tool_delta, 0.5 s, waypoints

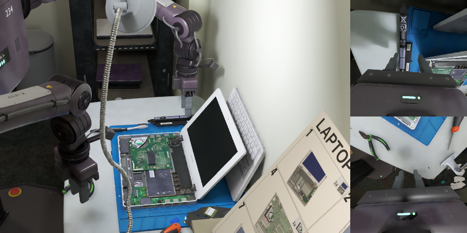R -197 797 768, 0 100 1, 68 0 -73, 26. L 70 858 1219, 3 99 -16, 16 -16 -97, 52. Base. Camera 916, 2 59 81, 100 -4 0

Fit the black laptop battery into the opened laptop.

R500500500 L500490539500500498500 B500500500
